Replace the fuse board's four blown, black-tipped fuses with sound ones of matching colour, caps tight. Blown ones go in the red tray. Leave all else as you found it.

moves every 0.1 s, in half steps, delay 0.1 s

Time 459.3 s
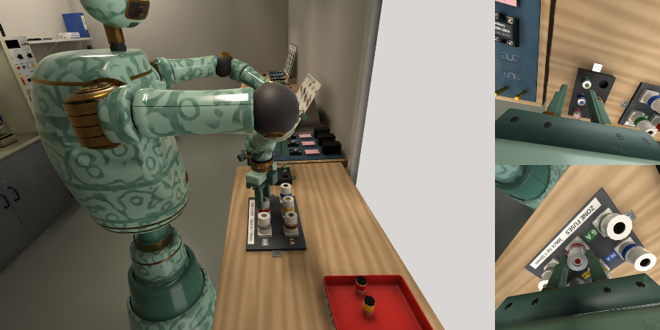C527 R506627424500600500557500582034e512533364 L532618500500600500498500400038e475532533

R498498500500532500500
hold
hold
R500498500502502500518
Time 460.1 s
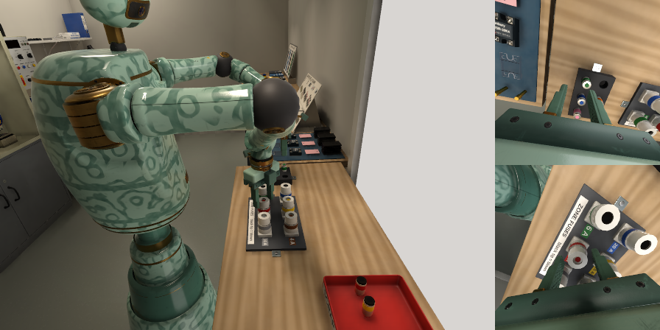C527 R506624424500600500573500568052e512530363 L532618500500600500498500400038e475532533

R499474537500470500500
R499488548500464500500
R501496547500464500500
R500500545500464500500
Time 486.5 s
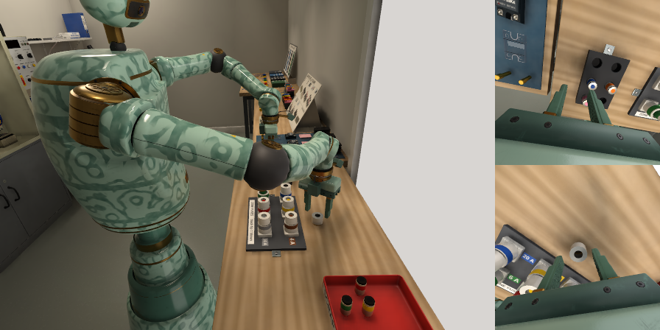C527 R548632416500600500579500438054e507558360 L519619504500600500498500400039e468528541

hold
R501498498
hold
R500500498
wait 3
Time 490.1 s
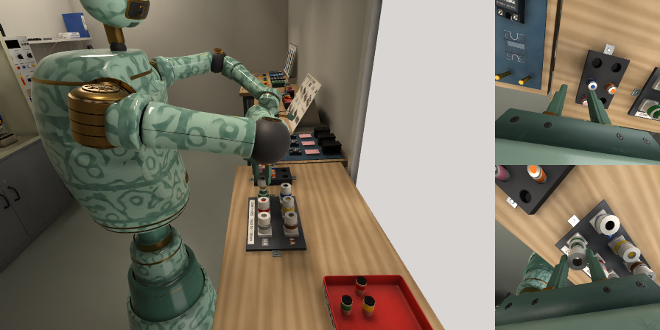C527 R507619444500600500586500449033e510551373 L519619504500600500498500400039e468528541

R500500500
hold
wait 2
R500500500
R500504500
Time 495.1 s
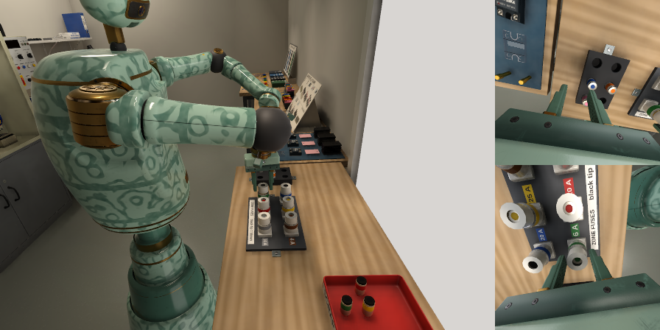C527 R507626444500600500402500482043e510547376 L519619504500600500498500400039e468528541

R500500500500390500500
R500500500500390498500
R498500500500392498500
R498498500500392500500
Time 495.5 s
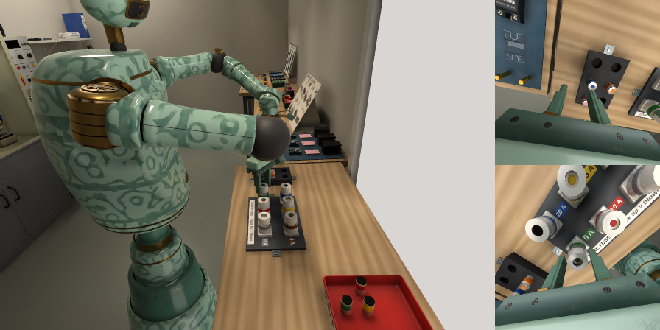C527 R507626444500600500447500415043e510550375 L519619504500600500498500400039e468528541

R500500498500390500500
R500500498500390500500
R500500500500392500500e498506499
R498498500500392500500
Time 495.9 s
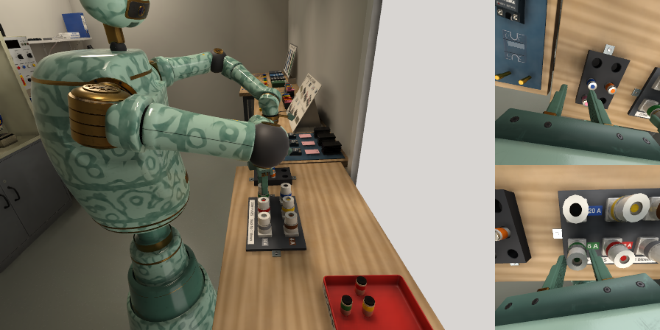C527 R507626444500600500528500404043e509554374 L519619504500600500498500400039e468528541

R498498500500408500500
R500500498500432500460
R500500500500492498460
R500500500500564500465
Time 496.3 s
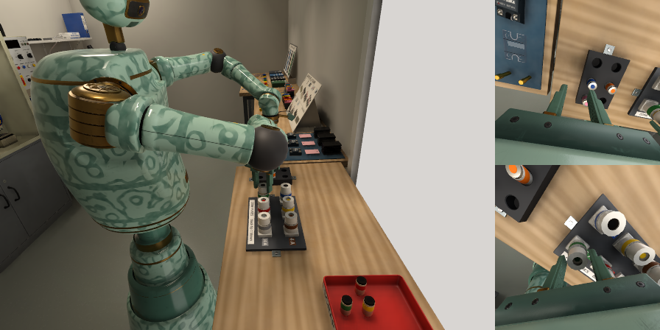C527 R507626444500600500583500444035e508555373 L519619504500600500498500400039e468528541

R500500500500600500500
R500500500500610498500
R500500500500610500500
R500500500500610500500
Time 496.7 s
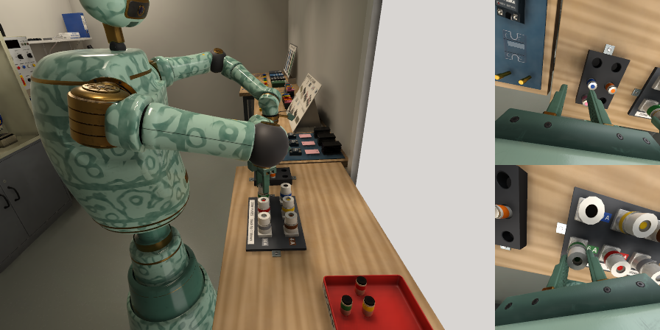C527 R507626444500600500533500406033e509553374 L519619504500600500498500400039e468528541

R502500500500610498500
R502500500500608500500
R502500500500608500500
R501500498500608498500
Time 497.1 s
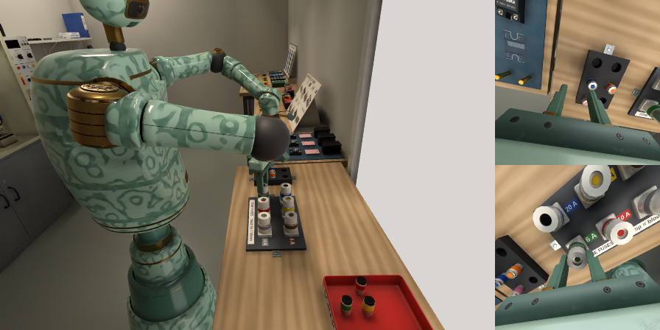C527 R507626444500600500452500412033e510550375 L519619504500600500498500400039e468528541

R500500498500610498500
R500500498500610500500
R500500498500608500500
R500500498500608498500
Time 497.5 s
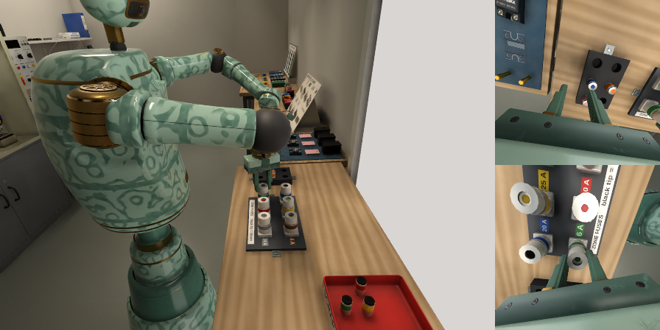C527 R507626444500600500403500477033e510546376 L519619504500600500498500400039e468528541

R500500498500610500500
R500500498500610500500
R500500498500608498500
R498500499500608498500
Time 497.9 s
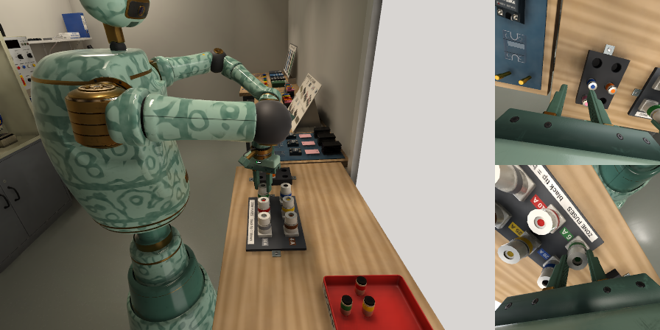C527 R507627444500600500418500557033e511543378 L519619504500600500498500400039e468528541

R498500499500610500500
R498500499502608500500
R498498500500592498500
R498498500500568500500
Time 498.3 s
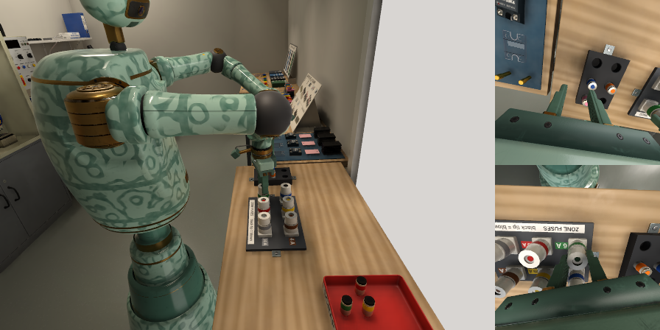C527 R507627444500600500487500599033e511539379 L519619504500600500498500400039e468528541

R498498500500540500500
R498498500500516500500
hold
hold
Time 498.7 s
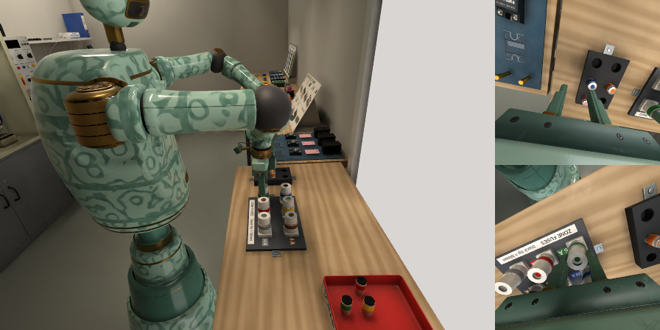C527 R507627444500600500521500598033e511537380 L519619504500600500498500400039e468528541

R498498500500454500510
R498498500500406500500
R498498500500390500500
R498500499500392500500
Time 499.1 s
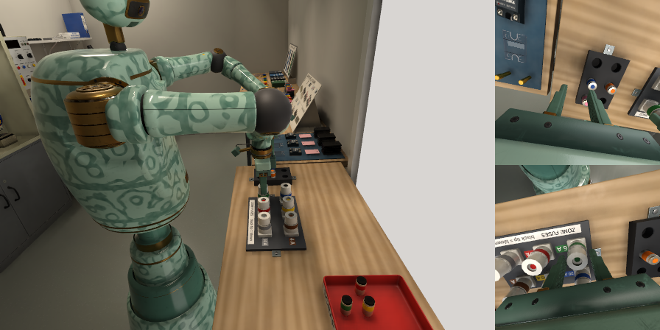C527 R507627444500600500476500597043e511540379 L519619504500600500498500400039e468528541

R500500498500392498500
R500500498500390498500
R500500500498392500500
R500500500498392500500
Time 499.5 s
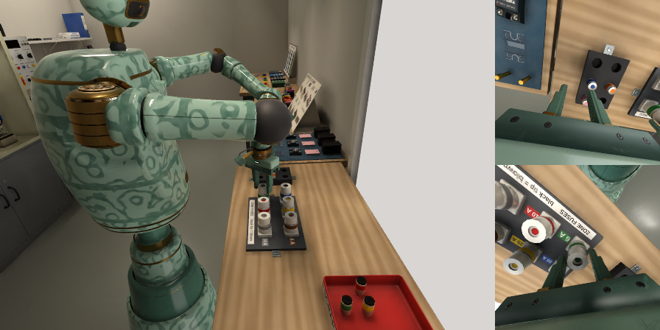C527 R507627444500600500412500547043e510544377 L519619504500600500498500400039e468528541

R500500500500390500500
R498500499500390500500
R500498498500392498500
R500498500500392500500
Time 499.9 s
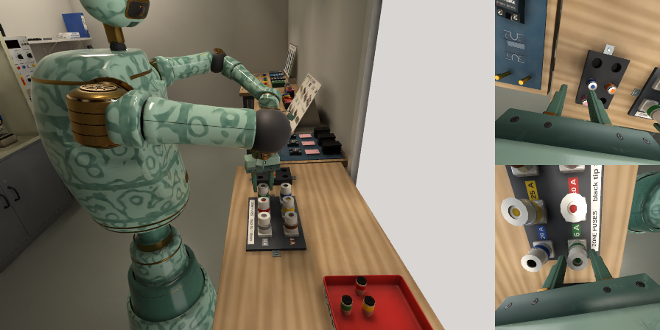C527 R507627444500600500406500466043e510548375 L519619504500600500498500400039e468528541

R498500500498392500500
R500500500500392500500
R498500500500392500500
R500500500500390498500
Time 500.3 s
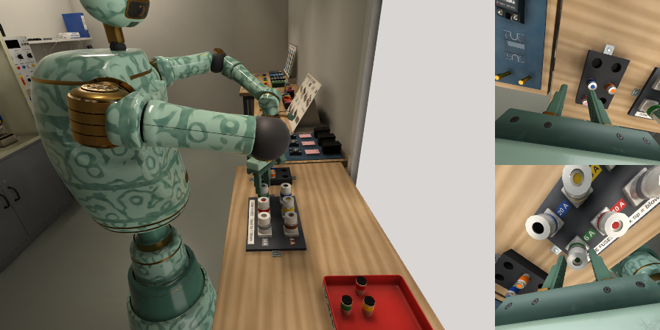C527 R507627444500600500453500412043e509551375 L519619504500600500498500400039e468528541

R498500499500390500500
R500498500500392500500
R500500500500392500500
R500500498500396500500
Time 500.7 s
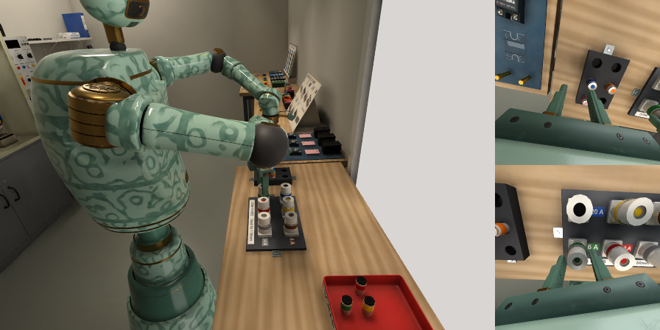C527 R507627444500600500543500410043e508555374 L519619504500600500498500400039e468528541

R500498498500414500500
R498500500500446500460
R498500500500514500460
R500500500500578500465
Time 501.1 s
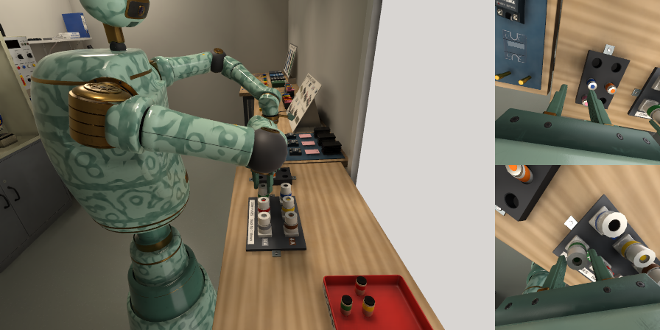C527 R507627444500600500583500444035e508557373 L519619504500600500498500400039e468528541

R500500500500604500500
R500500500500608498500
R500500500500608500500
R500500500502610500500
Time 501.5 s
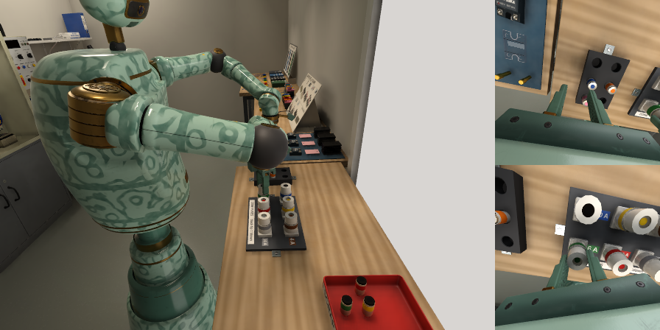C527 R507627444500600500518500402033e509553374 L519619504500600500498500400039e468528541

R500500500500610498500
R500498500500608500500
R500498500502608500500
R500498498500608500500
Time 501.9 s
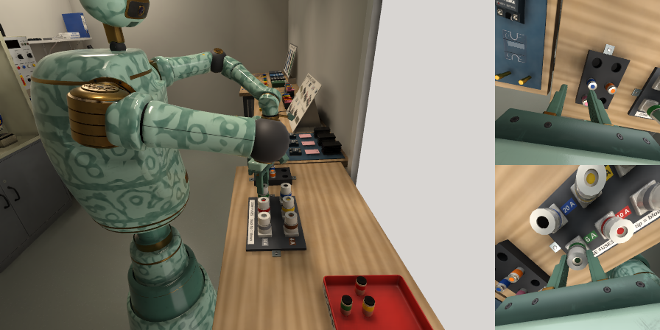C527 R507627444500600500439500421033e510550375 L519619504500600500498500400039e468528541

R500498498500608500500
R500498498500608498500
R500498498500608498500
R500498498501610498500
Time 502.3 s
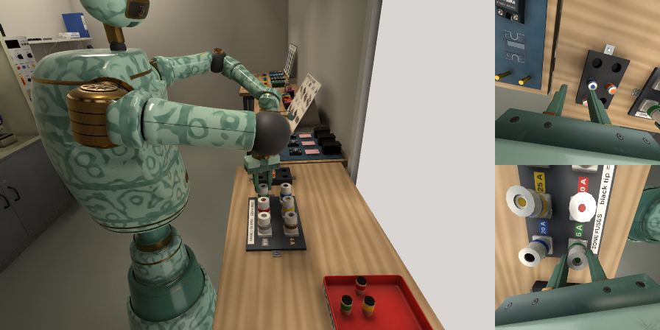C527 R507627444500600500400500492033e510547376 L519619504500600500498500400039e468528541

R500498498501610498500
R500498498500608498500
R500498498500608498500
R498498500500608498500
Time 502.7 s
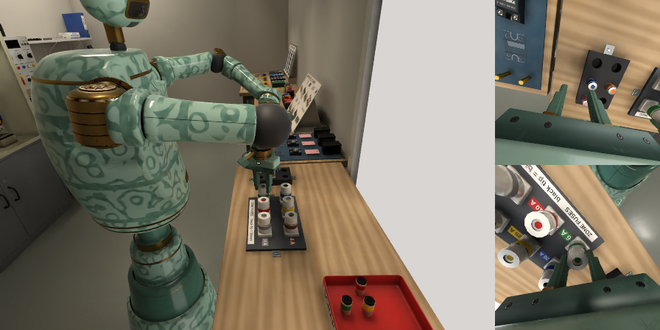C527 R507627444500600500421500561033e510544377 L519619504500600500498500400039e468528541

R498498500500608498500
R498498500500608498500
R498498500500608500500
R498498500500602500500
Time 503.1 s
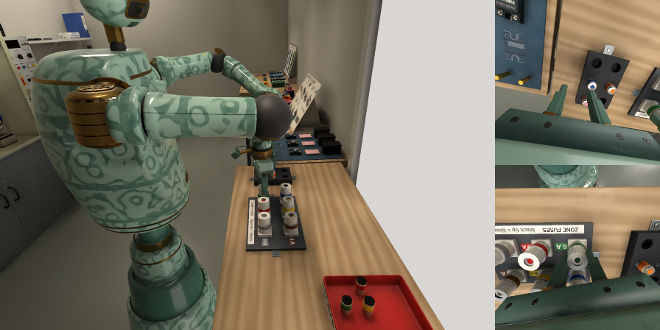C527 R507627444500600500501500600034e511539380 L519619504500600500498500400039e468528541

R500498500501566498500
R498498500500526498500
R498498500500506500500
hold
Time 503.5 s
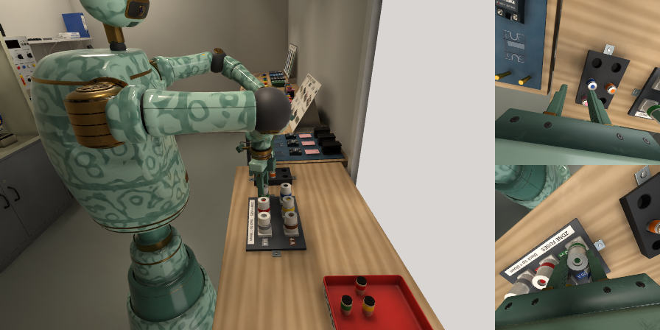C527 R507627444500600500539500592034e511538380 L519619504500600500498500400039e468528541

R500498500500504500500
R500498500500520500500
R500498500500540500500
R498498500502548500500
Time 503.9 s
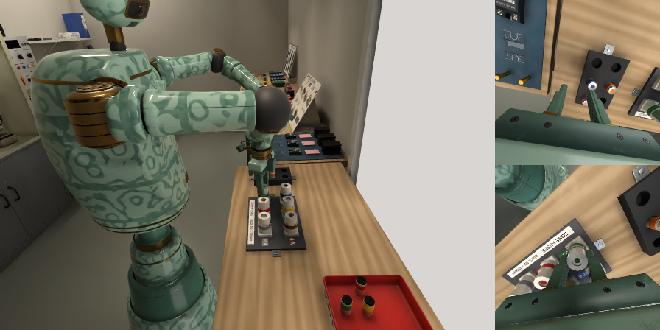C527 R507627444500600500545500589034e511537381 L519619504500600500498500400039e468528541

R498498500502546500500
R500498500500530500500
hold
hold
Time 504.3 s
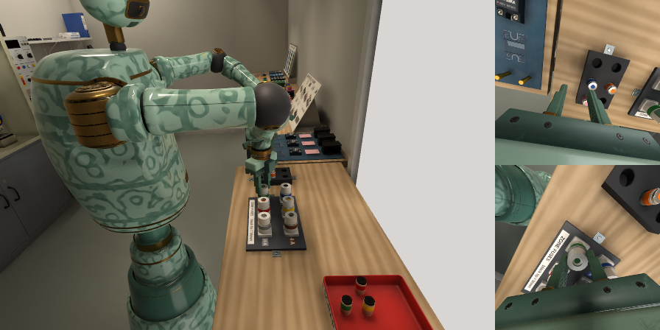C527 R507627444500600500569500573034e511536382 L519619504500600500498500400039e468528541

R500498500500502500518
R500492500
R502472500
R504454499500496500500
